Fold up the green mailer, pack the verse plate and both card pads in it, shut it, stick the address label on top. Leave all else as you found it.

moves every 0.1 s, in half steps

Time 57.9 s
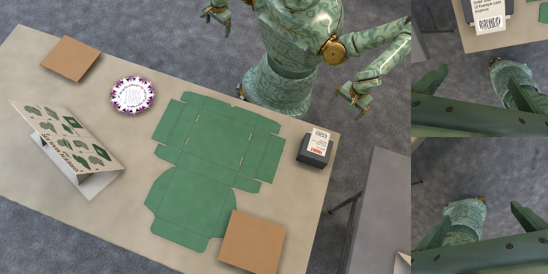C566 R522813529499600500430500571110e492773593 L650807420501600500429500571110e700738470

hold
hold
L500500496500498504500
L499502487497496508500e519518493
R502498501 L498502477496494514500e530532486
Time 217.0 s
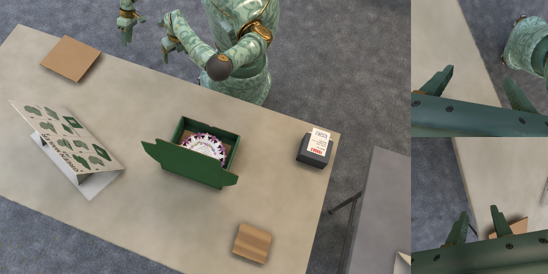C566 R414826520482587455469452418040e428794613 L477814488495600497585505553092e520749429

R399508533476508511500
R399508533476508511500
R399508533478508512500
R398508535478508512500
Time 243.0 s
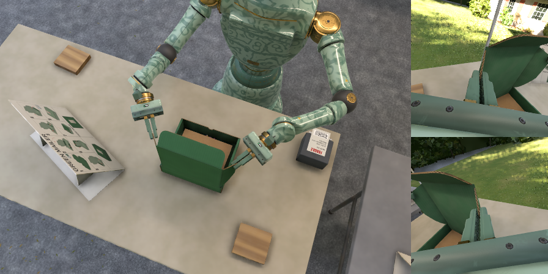C566 R461785379525522406403500474005e466810491 L531786352419523446445501583004e640783415

L499498502
hold
R502498501500500500495 L499498502500500500495
R503498499
R504496498 L497498501499500502500
hold
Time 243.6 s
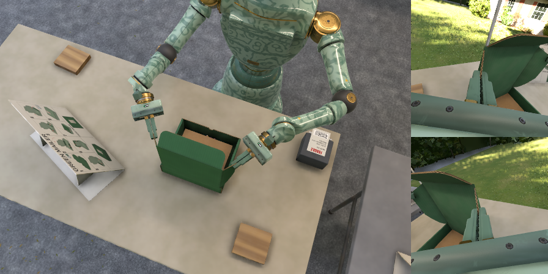C566 R461785379526522406403500474002e466810490 L530786353419523446445501584002e639783415

R502498501499500502500 L498498503
R502498501 L498498503
hold
hold
hold
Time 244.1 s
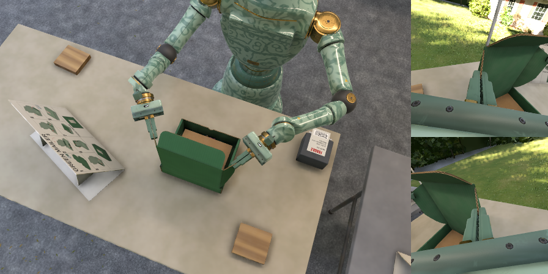C566 R461785379525522406404500474002e466810490 L530786353419522446445501583002e639783415

R508498503500514500507 L495500508500488500507
R513498506499526502500 L493502515500474500500
R518498509499532502500 L493504519500468500500
R520500510500532500507 L493506519501468498507
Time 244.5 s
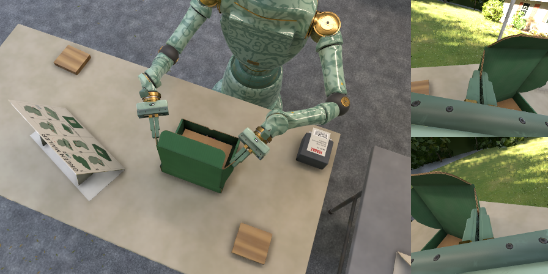C566 R463786380510522403401499490002e469814492 L530786355428522434432501574002e635791417

R520500510500532500500 L493508519501468498500
R520502513499532502500 L494510520501466498500
R519504515500532500500 L497512524501466498500
R520506517501532498500 L497516527503466499500
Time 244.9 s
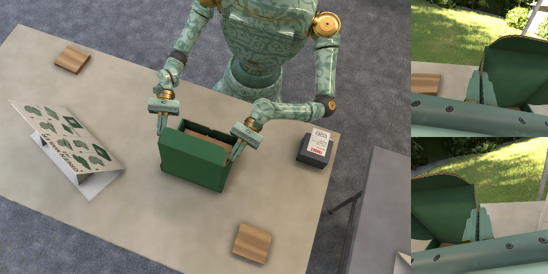C566 R466786382488522403401498512003e479821491 L529786358444521420418502557003e625799419

R520506517501534498500 L499518528504466500500
R520508520500534496500 L499520528506466502500e441528522
R519510522499534494500 L501522529508466503500e439528525
R519514526498532492500 L503526533507468504507e442532532
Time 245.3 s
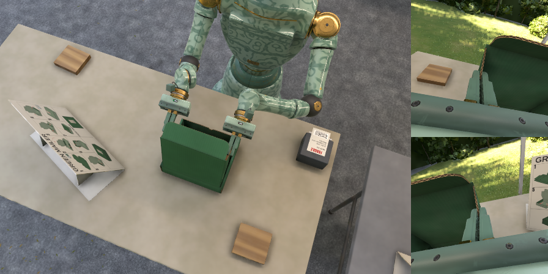C566 R471788386464521409407500537003e493827489 L528788365467520408406499534003e613805424

R521526542498522492507 L512538545507478504500e471544534
R521538556500510493500 L521550556507490504500e503552533
R521548561500502493500 L526558559507498504500e522554533
R519554557500500493507 L524562555507500504500e527550532
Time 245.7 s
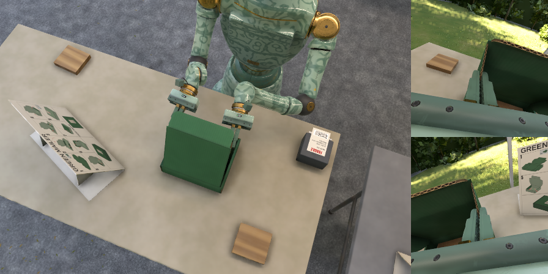C566 R475794395457521412411504544004e501835497 L531794374473520406404495526003e612815430

R516560553499500494500 L522568552505500503500e529546533
R515564547499498494500 L521572546505500503500e532544532
R513568544499498494500 L519576541505500503500e535538531
R511572538499498494500 L515578536505502503500e534534529
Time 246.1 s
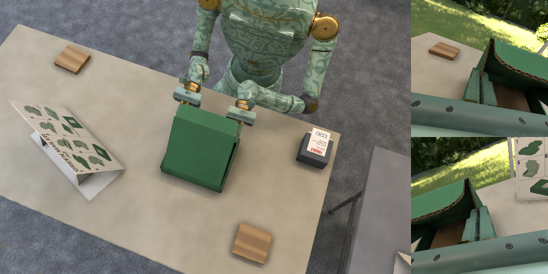C566 R480809407460521411410508542004e502842513 L535809386470520407404492528003e619823436

R510574530499498494500 L514580530505502503500e533528526
R507570523502496494507 L511576524505502503500e529522521
R504556517 L508560514
R502536511501498498518 L506542509503502499518
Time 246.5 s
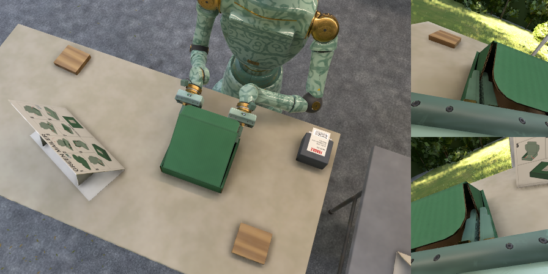C566 R482822412463521410409510540004e502845525 L537822391468520408405490531003e625828440

R499518509502498501500 L506524506502502497500
R500506507502498504500 L508510505503500495500
R500500504 L504500505502500497500
R501500503
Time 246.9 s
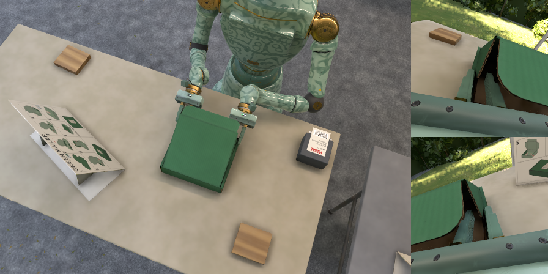C566 R481825413463522409408508539022e501845528 L538825392467521408406492532021e627828441

hold
hold
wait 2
R504496512502498501500 L505496508
R509492527502498504500 L510494518499502497500
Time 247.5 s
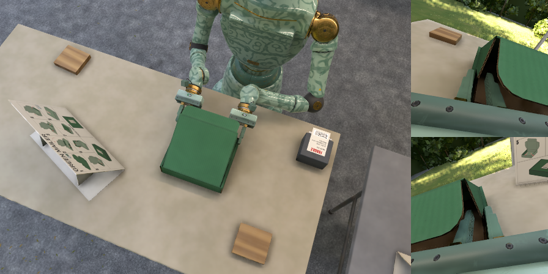C566 R482824414464522409408508538022e501845529 L538825393467522408406492532021e627828441

R516488550503496507500 L516492534499504494500
R516482565504494509503 L521488546497504493503e516510512
R502476565510488511500 L522486554495504492500e515512514
R482468555516482512500 L526484557495502492495e515514517
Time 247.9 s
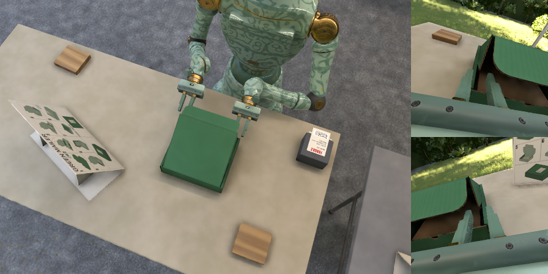C566 R484821426467523408406501534025e498845539 L542823402465522409406497535024e631831443

R456460536524472515500e362450519 L533480549499502494500
R435450520531462515508 L539476536505502496497
R424442511534458514500 L531482515518506497500
R430436503535460515509 L517492499529510499496
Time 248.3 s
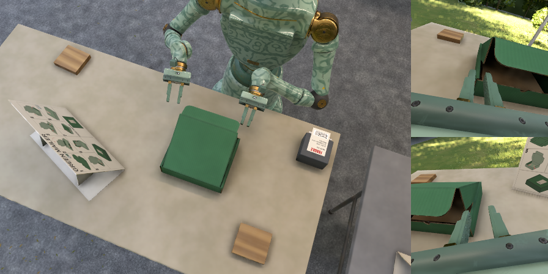C566 R472811431486539409401486509033e465829541 L549819409464528411407498537016e635832446

R457430485535460515500 L509498489535512501500
R491430469535460515508 L506502487538514500497e503492488
R533446455534460514500e456418390 L504504486539514498500e501488484
R570468449534460514509e490444370 L503502488538514500500e497486482
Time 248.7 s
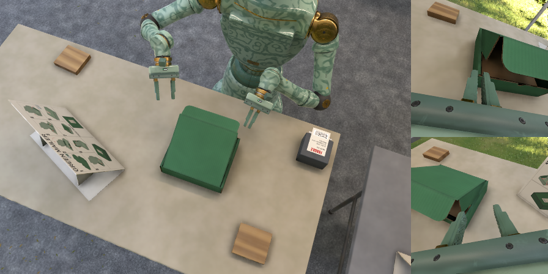C566 R469798426505561421406477476050e446805526 L550820407456550425411488544008e636831444

R594482448535458515500e511452363 L500502488538512500500e496484481
R599492452535460515509 L500504488539512498491
R599498456534460514500 L500504488539514498500
R599502459534460514505 L499504490538514500500
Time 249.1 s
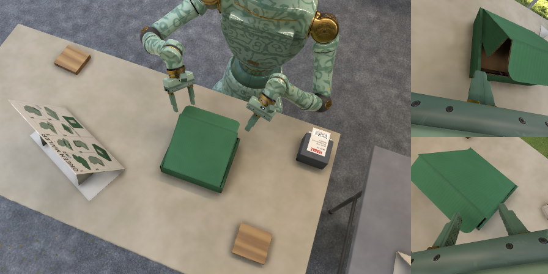C566 R489797415518580442420478444068e451795499 L550821404450568446415475547000e635827440

R600502461534460514500 L499504490539514501500
R599504463533460516500e571446396 L499504490539514501500
R598504465533460516500e584446401 L499502490538514500500
R599502468534462514500e593442410 L498500492538514500500
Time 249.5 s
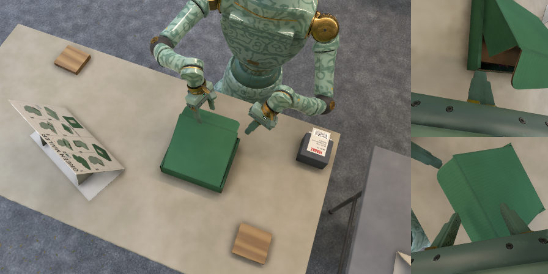C566 R510798407522593471443488419073e466783476 L550822401446580472420462547000e635822434

R586498472529466514500e594444427 L500502493533512500500
R574496476524470511500 L499500494529510499500
R553496484516478508500 L499500497522508499500
R531498491510488504500 L500498500513504501500
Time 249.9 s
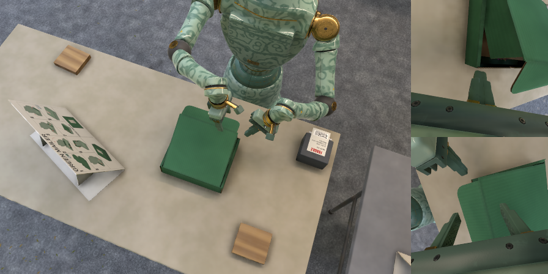C566 R526797402518598494463501407073e485772464 L550822400445584494423453543000e634817430

R514498497503496502500
L500498500
hold
hold
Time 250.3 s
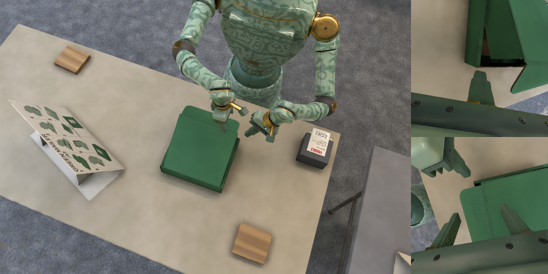C566 R528797401517598496465502407073e487771463 L550822400445583496424451543000e634816430

hold
hold
R504526500494500501500 L488520500501502498500
R509552501488500504500 L478540498
R508558498488500504500 L474548496
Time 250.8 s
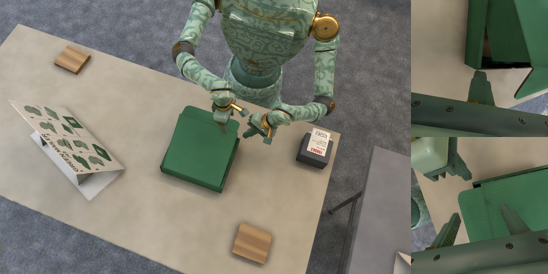C566 R528803401515598492464498407073e486776463 L547827399446584497424452543000e632818431

R508546498489500502500 L481542497e478526519
R507530500 L487536499
R503518499496500502500 L493530500
R500516496492500505500 L497518501
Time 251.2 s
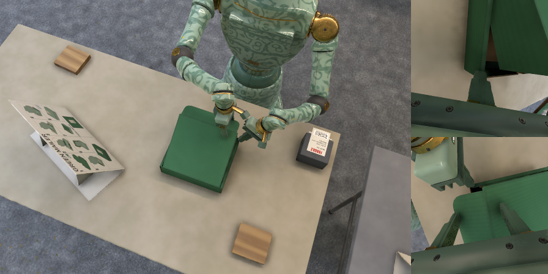C566 R529810401514598486465492407073e485782464 L544833398445583497424451543000e629822434

R500522493487500506500
R496526488482500505500
R492524486482500505500
R492522483487500506500e502532508
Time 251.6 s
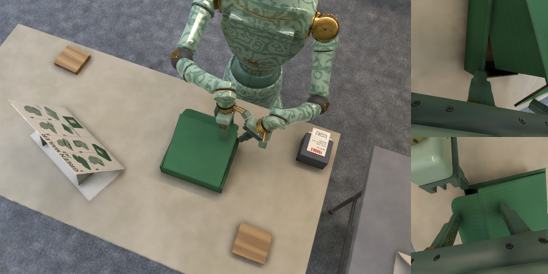C566 R529814399509596475465480408073e484788466 L544833398444583497424451543000e629822434

R493520481491500504500
R493520481493500503500
R491520480
R491520480497500501500
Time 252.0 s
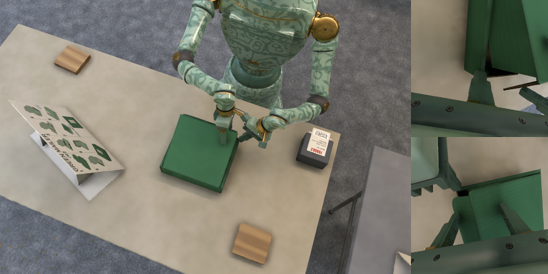C566 R528818396507595471466475410073e486792467 L544833398444583497424451543000e629822434

R492522483
R494524487
R495524490
R495518492
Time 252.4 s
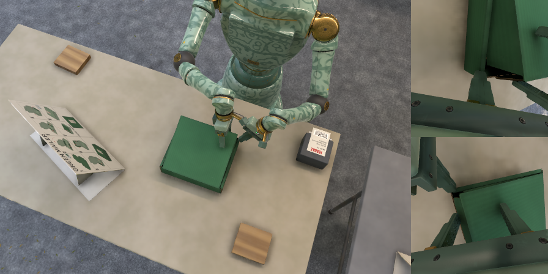C566 R527822394507595470466474410074e487794467 L544833398444583496424451543000e629822434

hold
R496506495500500500500
R498506496
hold
